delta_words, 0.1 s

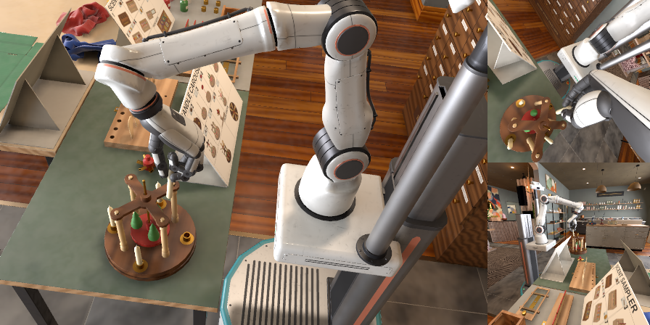R -108 768 659, -20 97 -17, 95 23 21, 1, tips 23 58 176, 31 83 176, 5 78 172, -14 57 94, -30 56 85. Base. Camera 1059, 6 74 67, 100 -9 0

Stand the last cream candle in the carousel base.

R right 24 down 40 near 15 tipaway 2 cw 7 tipright 4 close 1t500509497i499496499m501496498r500500500l500500499 B500500500
